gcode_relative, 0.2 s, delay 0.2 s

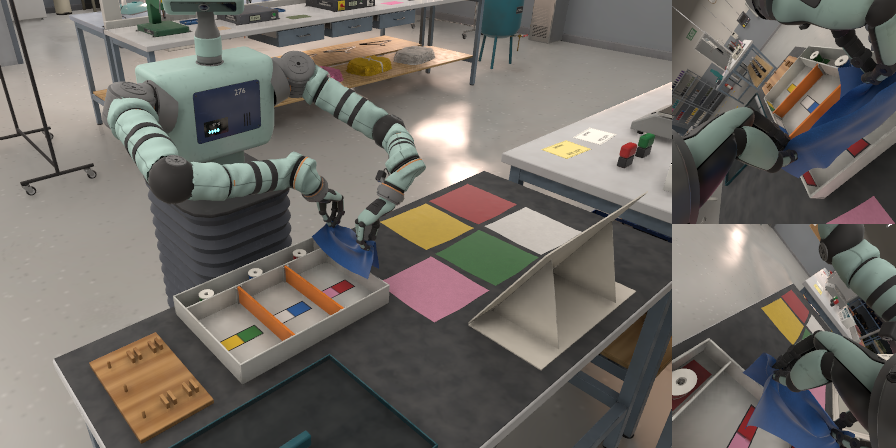R 361 101 154, 1 3 -100, 1 100 3, 0, tips 13 38 103, 19 45 105, 4 40 103. L 494 100 155, 0 -2 -100, 1 100 -2, 0, tips 12 -32 103, 17 -44 105, 3 -46 104. Base. Camera 1306 -686 856, -66 56 -50, 65 76 0

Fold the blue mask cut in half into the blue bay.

T1 G91 G1 X0.0 Y-24.8 Z-0.2
T2 G91 G1 X0.1 Y-25.3 Z0.2
